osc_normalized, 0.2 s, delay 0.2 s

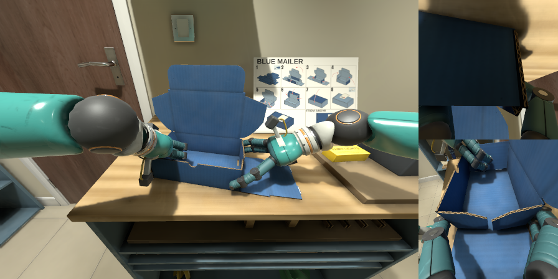R 478 -74 30, 15 84 -52, 98 -20 -5, 126, tips 0 -72 146, 12 77 143, -12 76 145. L 524 118 32, 70 -5 -72, 7 100 1, 24, tips 0 23 130, 12 -19 131, -12 -17 130. Base. Head 0 31. Camera 198 0 277, 85 0 -52, 0 -100 0

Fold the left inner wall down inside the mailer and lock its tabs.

[0.037, -0.035, 0.002, 0.004, 0.011, 0.086, -0.88, 0.000, -0.033, -0.003, 0.000, 0.018, -0.006, 0.000, 0.036, -0.003, -0.020, -0.015, -0.003, -0.002, 0.003, 0.051, 0.67, 0.000, 0.000, 0.000, 0.000, 0.000, 0.000, 0.000, 0.000, 0.000, 0.000, 0.000, 0.000, 0.000, 0.000]
